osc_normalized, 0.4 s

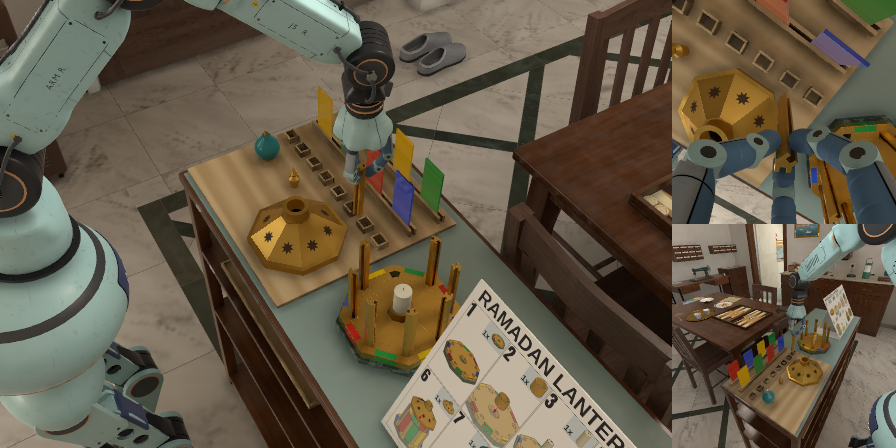R 514 -136 187, 3 10 -99, 9 -99 -9, 10, tips 0 -12 146, 11 7 147, -13 7 146. Base. Camera 29 -915 1052, 33 59 -74, 87 -50 -1

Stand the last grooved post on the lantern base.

[-0.035, -0.558, -0.037, 0.192, 0.018, -0.652, 1.00, 0.000, 0.000, 0.000, 0.000, 0.000, 0.000, 0.000, 0.000, 0.000, 0.000, 0.000, 0.000]
